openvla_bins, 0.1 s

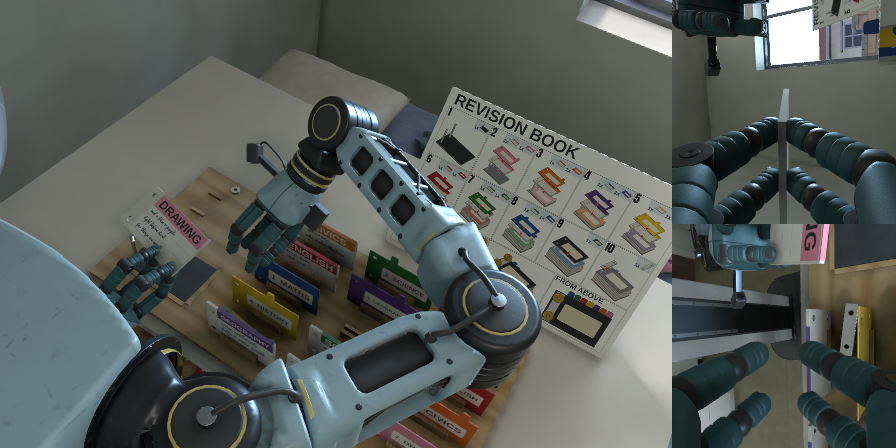R -117 39 858, -57 72 40, 42 -16 89, 17, tips 19 -17 131, 19 17 131, -19 17 131, -19 -17 131. L -256 57 916, 70 -71 13, 11 28 95, 0, tips 19 6 130, 19 -8 131, -19 -8 131, -19 7 131. Base. Camera 897, 9 -64 -77

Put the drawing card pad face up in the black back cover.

141 141 124 133 135 122 40 128 128 128 128 128 128 128 128 128 128 128 128 128 128 132 117 120 125 0 128 128 128 128 128 128 128 128 128 128 128 128 128 128 128
